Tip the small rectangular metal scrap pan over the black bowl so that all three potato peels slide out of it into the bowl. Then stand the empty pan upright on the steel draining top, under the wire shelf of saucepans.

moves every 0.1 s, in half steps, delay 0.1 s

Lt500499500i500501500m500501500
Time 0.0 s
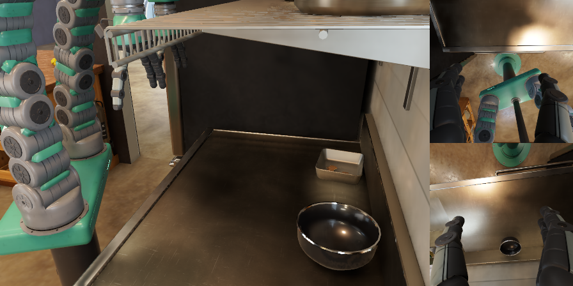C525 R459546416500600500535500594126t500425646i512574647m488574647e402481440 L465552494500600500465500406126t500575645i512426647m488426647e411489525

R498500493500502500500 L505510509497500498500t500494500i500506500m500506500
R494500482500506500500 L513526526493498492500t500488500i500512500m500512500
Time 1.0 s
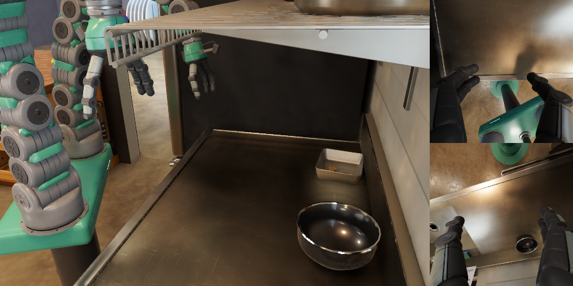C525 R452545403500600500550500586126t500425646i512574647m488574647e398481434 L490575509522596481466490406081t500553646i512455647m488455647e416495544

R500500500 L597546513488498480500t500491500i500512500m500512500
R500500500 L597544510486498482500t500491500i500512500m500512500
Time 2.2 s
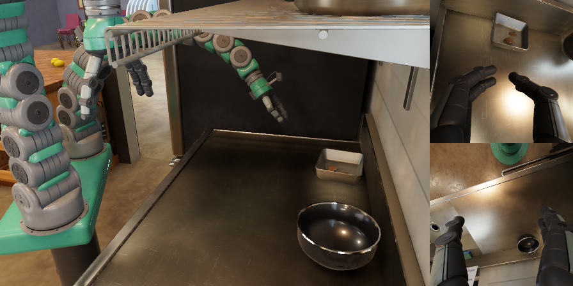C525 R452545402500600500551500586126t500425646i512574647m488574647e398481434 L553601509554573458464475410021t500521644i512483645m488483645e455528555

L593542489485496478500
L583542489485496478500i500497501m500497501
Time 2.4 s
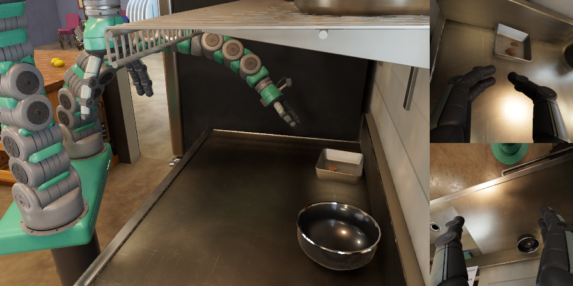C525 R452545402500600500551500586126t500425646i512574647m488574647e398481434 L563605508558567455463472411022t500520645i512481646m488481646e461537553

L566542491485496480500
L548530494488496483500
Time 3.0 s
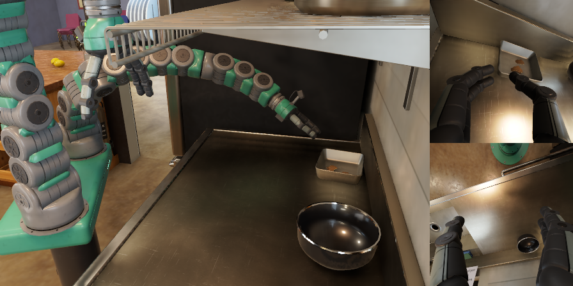C525 R452545402500600500551500586126t500425646i512574647m488574647e398481434 L576612506568553450462468413025t500522646i512480647m488480647e468557547

hold
hold
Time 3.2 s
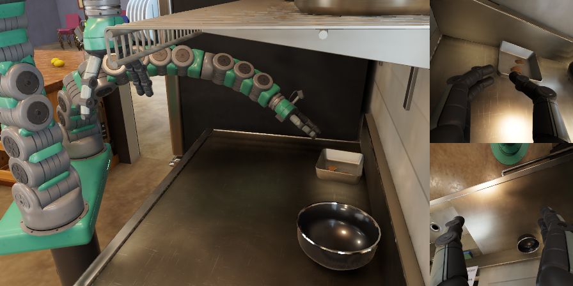C525 R452545402500600500551500586126t500425646i512574647m488574647e398481434 L576612506569553450462468413025t500522646i512480647m488480647e468557547

L488500508498498493500e489490530
L479504514497496488500e477490548
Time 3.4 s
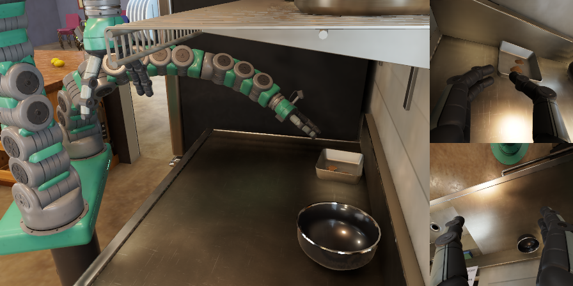C525 R452545402500600500551500586126t500425646i512574647m488574647e398481434 L576612506569553450461468413025t500522646i512480647m488480647e468557547

L495512506498496486500e487514520
L523528487500498487500e507540475
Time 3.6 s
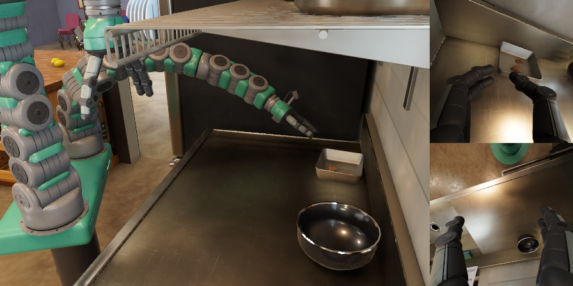C525 R452545402500600500551500586126t500425646i512574647m488574647e398481434 L574613508572548451461469413025t500522646i512480647m488480647e466556552

L540534475501498493500e527544453
L548532472e539536447
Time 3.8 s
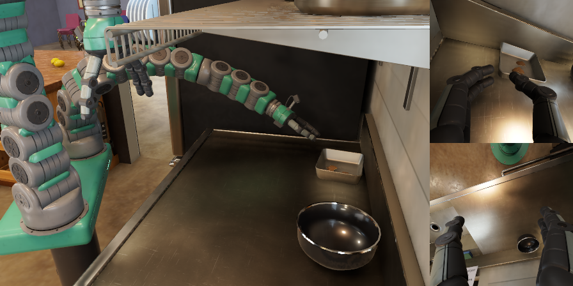C525 R452545402500600500551500586126t500425646i512574647m488574647e398481434 L577616506575545451461471413025t500522646i512480647m488480647e466560550

L549532467e544538448
L550532469e541548448
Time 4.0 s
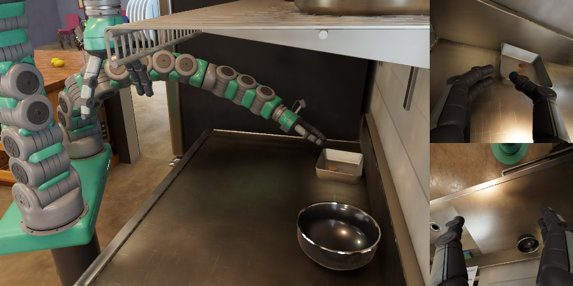C525 R452545402500600499551500586126t500425646i512574647m488574647e398481434 L582619502574545451461471413025t500522646i512480647m488480647e470564545

L548526472e535550449
L541522474t500496500i500503500m500503500
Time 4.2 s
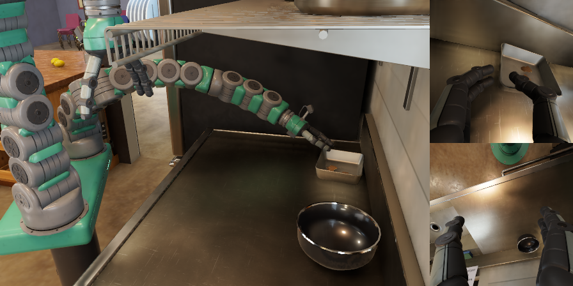C525 R452545402500600500551500586126t500425646i512574647m488574647e398481434 L588622499575546451461471413025t500522646i512480647m488480647e475569539

L533520478t500496499i500502499m500502499
L524514483t500491497i500507498m500507498
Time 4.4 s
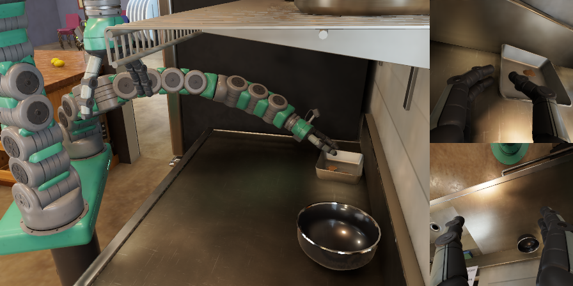C525 R452545402500600500551500586126t500425646i512574647m488574647e398481434 L593625496574546451461471413021t500519646i512481646m488481646e480576533

L513508493t500498500i500501500m500501500
Lt500494498i500504499m500504499
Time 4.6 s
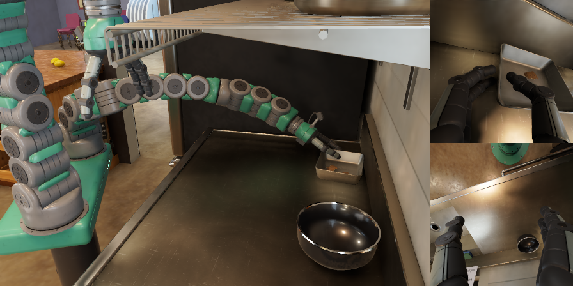C525 R452545402500600500551500586126t500425646i512574647m488574647e398481434 L594627494574546451461471413015t500516644i512484646m488484646e481577532

L502498501t500502501i500499501m500499501
Lt500498500i500502500m500502500
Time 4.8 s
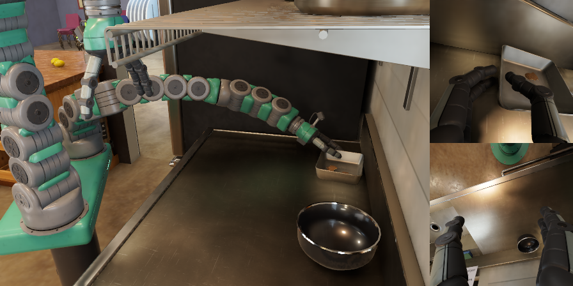C525 R452545402500600500551500586126t500425646i512574647m488574647e398481434 L594626495575545451461471413013t500514644i512485646m488485646e481578531

Lt500501502i500500501m500500501
Lt500497501i500504501m500504501
Lt500496501
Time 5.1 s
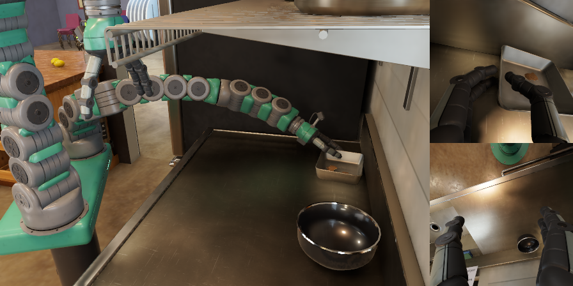C525 R452545402500600500551500586126t500425646i512574647m488574647e398481434 L594626494575545451461471413013t500515645i512485646m488485646e481578531

Lt500495500i500505500m500505500
Lt500495500i500506500m500506500
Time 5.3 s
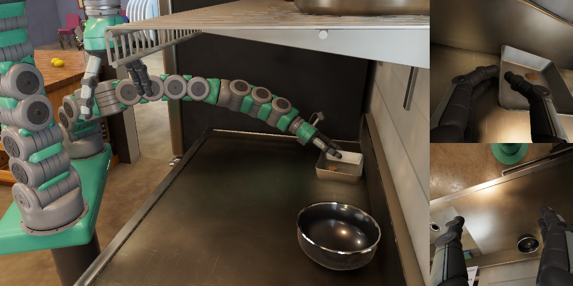C525 R452545402500600500551500586126t500425646i512574647m488574647e398481434 L594626494575545451461471413008t500512646i512487647m488487647e481578531

Lt500495500i500506500m500501500
Lt500495500i500506500
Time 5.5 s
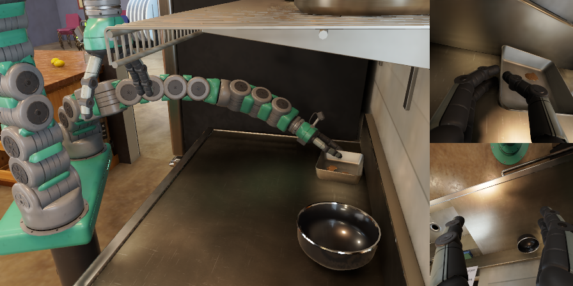C525 R452545402500600500551500586126t500425646i512574647m488574647e398481434 L594626495575545451461471413002t500509646i512491647m488489647e481578531

Lt500494497i500505498m500507497
Lt500485492i500512494m500514494
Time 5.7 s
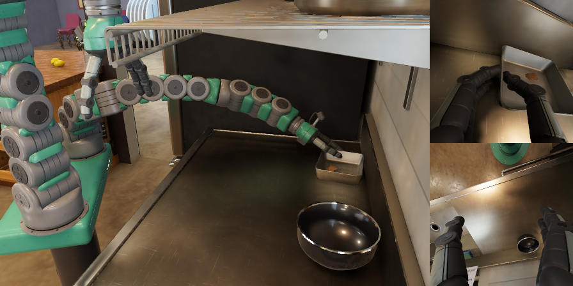C525 R452545402500600500551500586126t500425646i512574647m488574647e398481434 L594626494575545451461471413000t500508646i512492648m488489647e481578531

Lt500477485i500519489m500520490
Lm500519491
Lt500477486i500519490m500520491
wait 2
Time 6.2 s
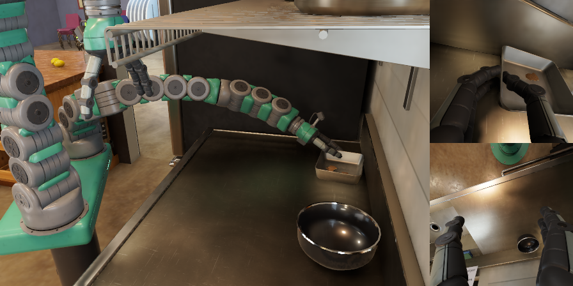C525 R452545402500600500551500586126t500425646i512574647m488574647e398481434 L594626494575545452461471413000t500506645i512493646m488491646e481578531

L494482501
L490464500
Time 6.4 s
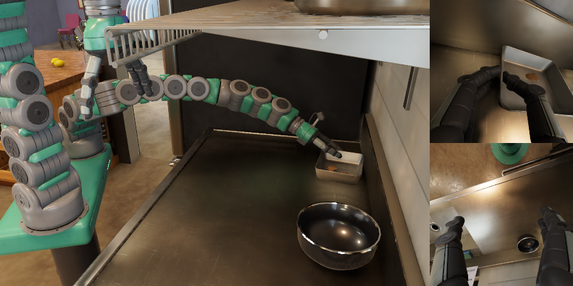C525 R452545402500600500551500586126t500425646i512574647m488574647e398481434 L594626494575545452461471413000t500506645i512493646m488491646e481578531

L482440496497500500500
L476426486493500502500
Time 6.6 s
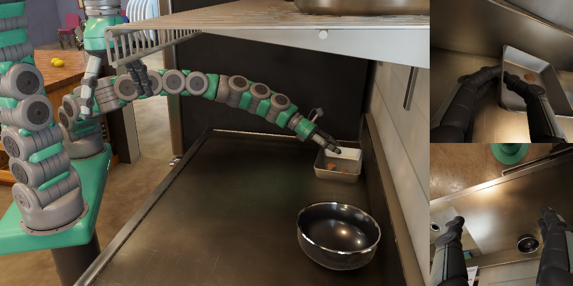C525 R452545402500600500551500586126t500425646i512574647m488574647e398481434 L593621495575545452461471412000t500506645i512494646m488491647e480574532

L468420467489500504500
L466418453489498504500i500517491m500522489
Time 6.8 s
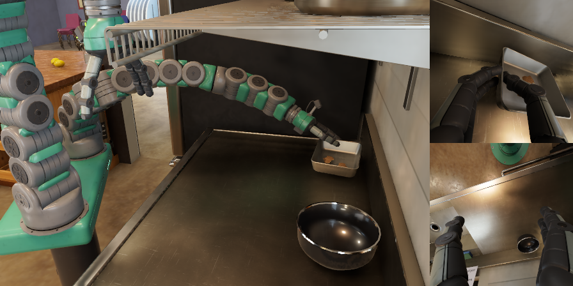C525 R452545402500600500551500586126t500425646i512574647m488574647e398481434 L590613492575544451461468413000t500506645i512494646m488490647e478566534

L465434434491496505500
L468446421495496503500
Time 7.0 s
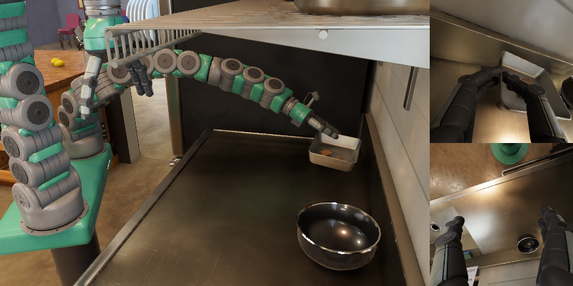C525 R452545402500600500551500586126t500425646i512574647m488574647e398481434 L586605487575543450463465414000t500506645i512495646m488490647e475558534

L467462410498496503500
L469470407
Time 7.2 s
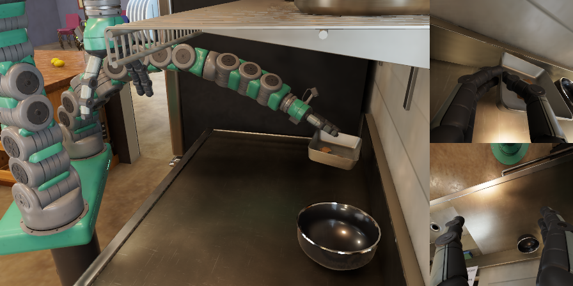C525 R452545402500600500551500586126t500425646i512574647m488574647e398481434 L583600478575544451465463414000t500506645i512495646m488490647e473552530

L472480404499496502500
L475488403500496500500
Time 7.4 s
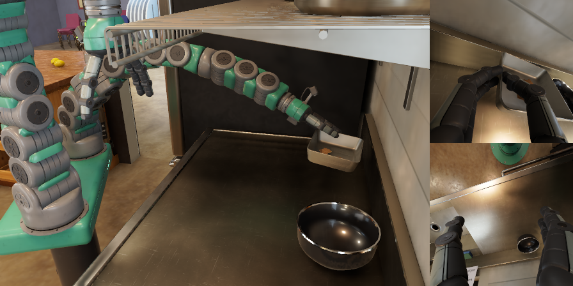C525 R452545402500600500551500586126t500425646i512574647m488574647e398481434 L580597468576544452466463414000t500506645i512495646m488490647e471547524

L477488413505498497500i500516492
L483486428511498496500
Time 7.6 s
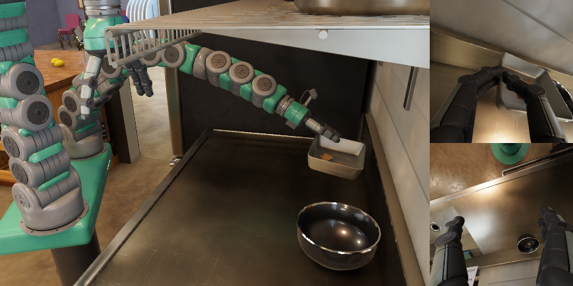C525 R452545402500600500551500586126t500425646i512574647m488574647e398481434 L577596458577544453467464413000t500506645i512495646m488490647e469545516

L485484435515498494500
L485486435521498493500
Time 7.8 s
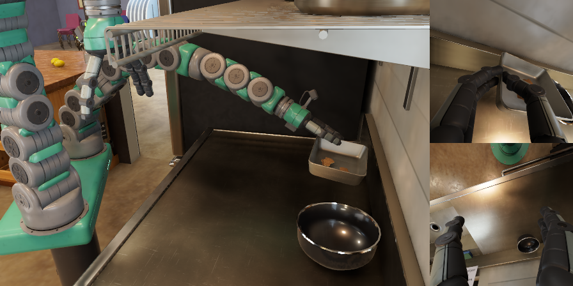C525 R452545402500600499551500586126t500425646i512574647m488574647e398481434 L575594452578545456467469411000t500506645i512495646m488490647e466545509

L484484436522498492500
L487478446523498490500
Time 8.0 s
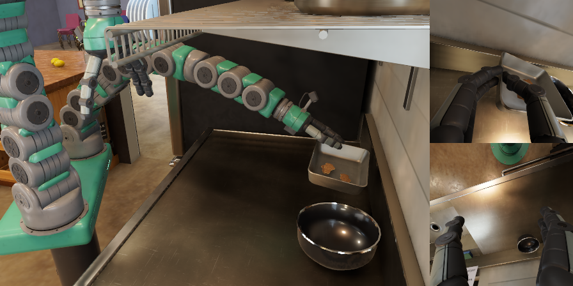C525 R452545402500600500551500586126t500425646i512574647m488574647e398481434 L573593444579546460467478408000t500506645i512495646m488490647e464546502

L487482449523498490500
L489484453519498492500
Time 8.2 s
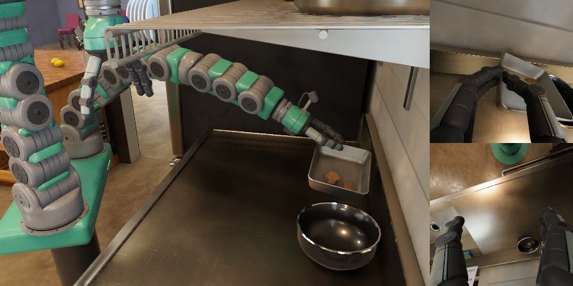C525 R452545402500600500551500586126t500425646i512574647m488574647e398481434 L572591439581546465467488406000t500506645i512495646m488490647e462548497

L489490456515498494500
L491492470
